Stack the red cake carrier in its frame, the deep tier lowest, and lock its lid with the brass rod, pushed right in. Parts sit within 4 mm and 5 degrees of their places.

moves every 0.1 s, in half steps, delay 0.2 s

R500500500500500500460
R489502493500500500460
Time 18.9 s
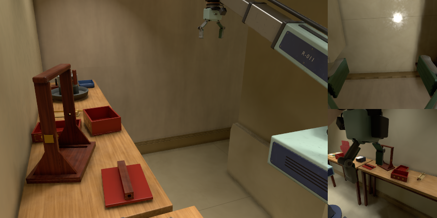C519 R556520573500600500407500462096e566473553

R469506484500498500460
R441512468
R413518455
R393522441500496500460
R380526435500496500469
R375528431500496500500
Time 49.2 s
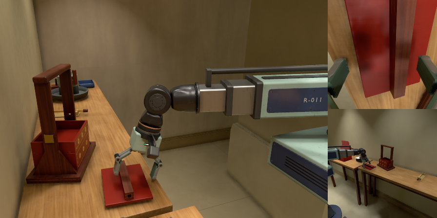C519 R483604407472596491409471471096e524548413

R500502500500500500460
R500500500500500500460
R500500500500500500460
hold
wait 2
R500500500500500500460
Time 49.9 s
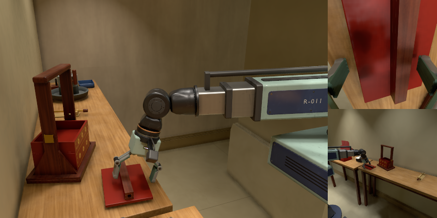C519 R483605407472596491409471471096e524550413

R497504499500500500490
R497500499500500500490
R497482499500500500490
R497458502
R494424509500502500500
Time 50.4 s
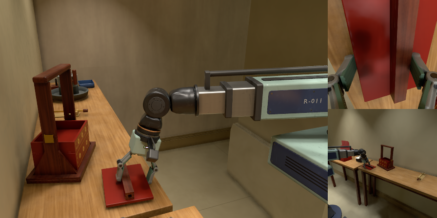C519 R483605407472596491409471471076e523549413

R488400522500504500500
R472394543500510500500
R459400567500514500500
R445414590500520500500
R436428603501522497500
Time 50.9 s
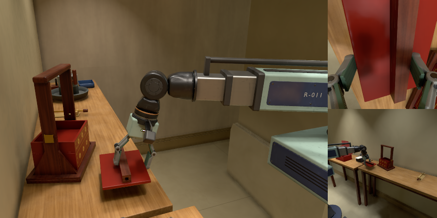C519 R481591410473596492408471473075e521538415

R433438609501524497500
R434444606501522497500
R445454590502518499500
R459466567502514499500
R476478538
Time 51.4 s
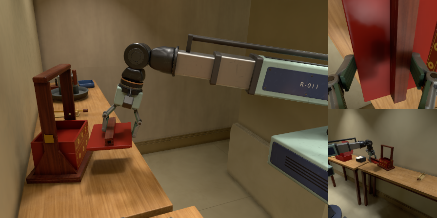C519 R469577429473596496405473486075e509525429

R488490519
R497496507
hold
hold
R480500498
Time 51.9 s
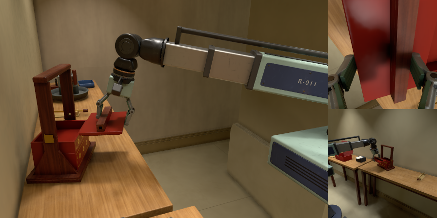C519 R464572438474596498404474492075e503521435

R457502496
R430506494
R416506493
R411506493
R411504493
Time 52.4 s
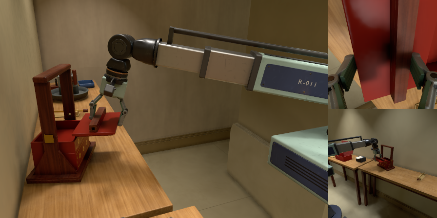C519 R457573437474597498404474492075e498522435

R413502492
R415500491
R418500492
R426500494
R444506497
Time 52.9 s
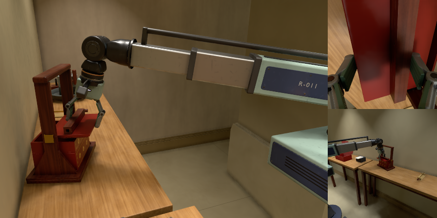C519 R439574436474597498404474492075e480522434

R466510498
R483516499
R493518500500500500521
hold
R500506500
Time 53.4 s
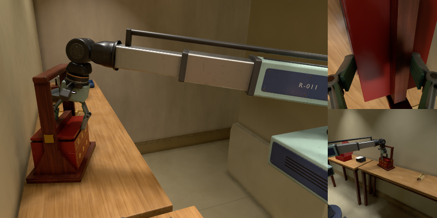C519 R430576435474597498404474492075e470523433

hold
hold
hold
R506480501
R513460502
R525450503
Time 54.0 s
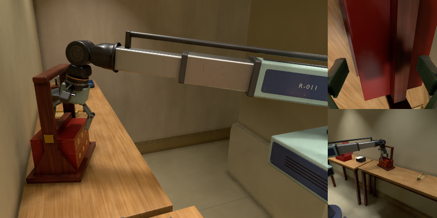C519 R430577435474597498404474492096e469525433

R540454504
R565468510501498502500
R584478519501496502460
R584488538504488502460
R563498557507480503460
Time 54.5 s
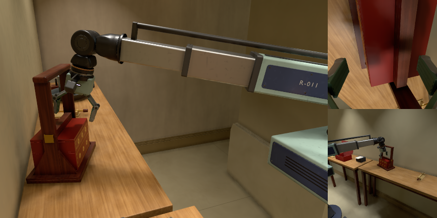C519 R435570436474596498404474492096e475518434

R527506582512470504500
R495512602516462507460
R474516614517456508500
R464518621519454507500
R460518623520454509500
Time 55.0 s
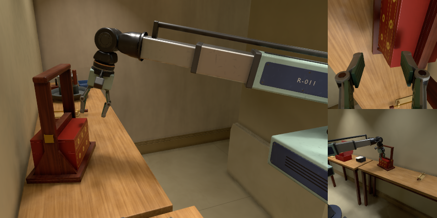C519 R446569447471596499407472477056e487518443

R460518623520454509500
R460518623520452509500
R460518623520452509500
R459520624520452509500
R460520623520452509500
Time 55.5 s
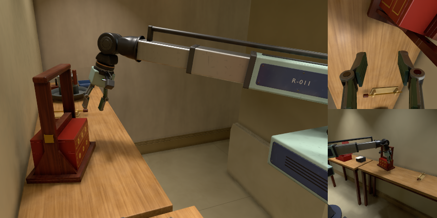C519 R439572472466594501421472445047e482522464

R460518623520452509500
R460518623520452509500
R460518623520452509500
R460518623519452507500
R460518623519452507500
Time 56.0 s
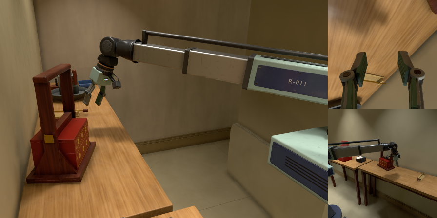C519 R431576496460591500446476419047e477526486

R460518623520452509500
R460518623520452509500
R460518623520454509500
R460520623520454509500
R459522621518454510500
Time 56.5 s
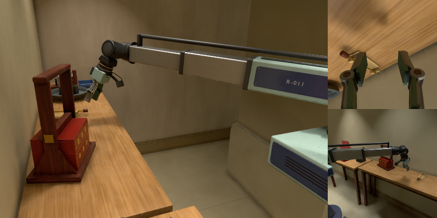C519 R423580520455589498477486404047e470531510

R463534612517456508500
R468546597514462508500
R478556567512474504500
R487558541507484503500
R496540517
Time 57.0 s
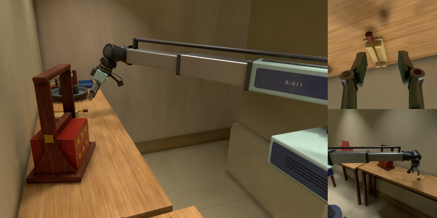C519 R415585544451587493508497400047e464536533

R500522507
hold
R500502500
hold
hold
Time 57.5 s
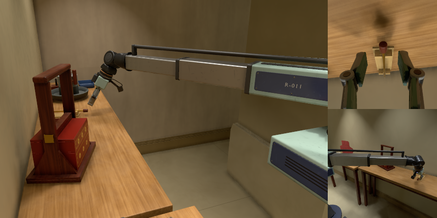C519 R414593549450586492515500401047e462544539

R492514498
R483530496
R474546495
R471550494
R474544495
R479536496
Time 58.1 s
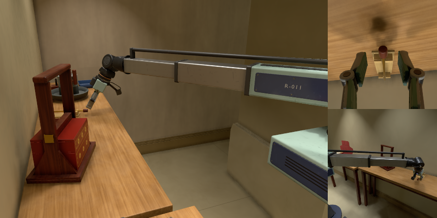C519 R411598548450586492515500401047e460547538

R486524497
hold
hold
R500500500500500500460
R500500500500500500460
